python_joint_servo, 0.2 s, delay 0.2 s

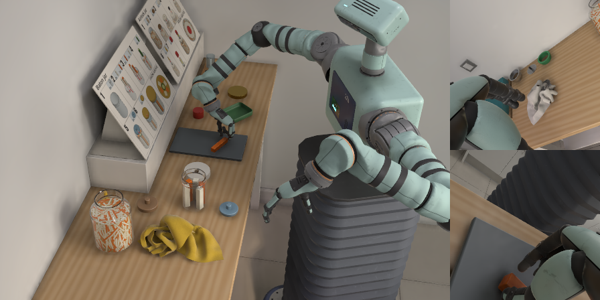R joints 50 72 -85 77 -80 87 21, 333 -399 41, 0 0 -100, -68 73 0, 13, tips 13 21 105, 13 58 105, 5 36 62. L joints -19 95 49 116 122 -96 54, 355 433 434, 0 0 -100, -100 0 0, 81, tips 13 10 103, 18 -89 104, 3 -90 105. Torso joints 374. Base. Camera 695 1378 1383, -16 -77 -61, -98 19 2
right.servo_j([0.874, 1.254, -1.475, 1.348, -1.404, 1.523, 0.368])
right.gripper.move(0.013)
right.move_thumb(0.013, 0.021, 0.105)
right.move_index(0.013, 0.058, 0.105)
right.move_middle(0.005, 0.036, 0.062)
left.servo_j([-0.329, 1.651, 0.851, 2.021, 2.122, -1.674, 0.945])
left.gripper.move(0.081)
left.move_thumb(0.013, 0.010, 0.103)
left.move_index(0.018, -0.089, 0.104)
left.move_middle(0.003, -0.090, 0.105)
torso.move(0.374)
base.move(0.000, 0.000, 0.000)

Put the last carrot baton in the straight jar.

right.servo_j([0.852, 1.213, -1.479, 1.293, -1.401, 1.510, 0.344])
right.move_index(0.012, 0.058, 0.106)
